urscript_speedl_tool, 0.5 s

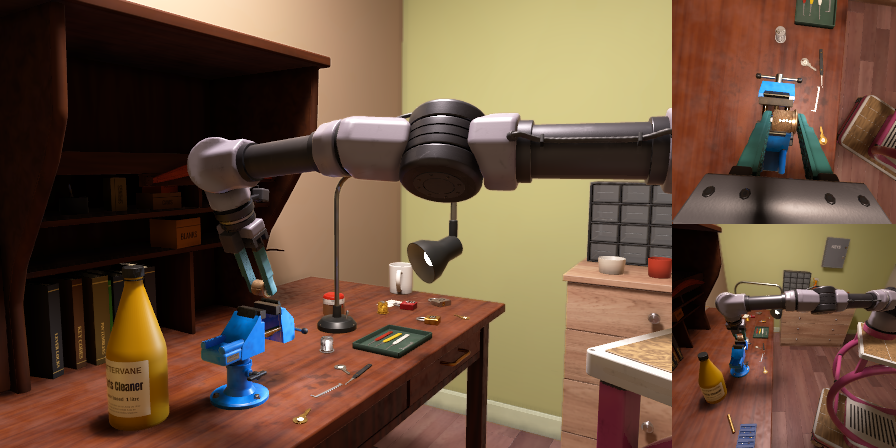R -140 224 996, 23 91 33, 83 0 -56, 34. Camera 425, 0 11 99, 100 0 0

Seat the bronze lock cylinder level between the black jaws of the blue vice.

speedl(in_tool([-0.013, 0.001, 0.055, 0.00, 0.00, 0.00]), a=5)
rq_move(254)
